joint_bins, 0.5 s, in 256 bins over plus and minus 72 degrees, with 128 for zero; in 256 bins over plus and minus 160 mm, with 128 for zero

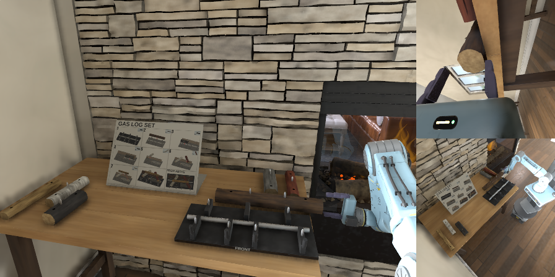R joints 72 73 -15 90 39 134 57, 319 -464 -3, 94 34 1, 1 0 -100, 72. Torso joints 488. Base. Camera 189 520 615, 52 -78 -33, -84 -55 -2

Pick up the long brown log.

121 127 127 131 135 126 129 113 128 128 128 128
